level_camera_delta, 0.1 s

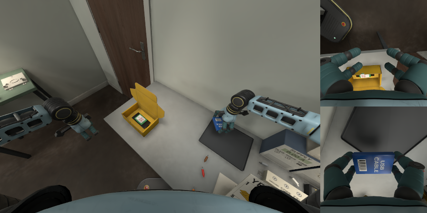R 360 567 312, 0 100 0, -1 0 -100, 84, tips 19 -51 131, 19 50 131, -19 50 131, -19 -51 131. L -364 528 248, 0 100 8, -71 -5 70, 49, tips 19 33 116, 19 -32 116, -19 -33 116, -19 33 116. Base. Head 0 52. Camera 1453, 0 79 62, 100 0 0

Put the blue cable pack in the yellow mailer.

R501501500500500500485t500508501i500487501m500487501r500514501 L501500500500500500499t500502500i500499500m500500500r500501500 B500510491 E500500
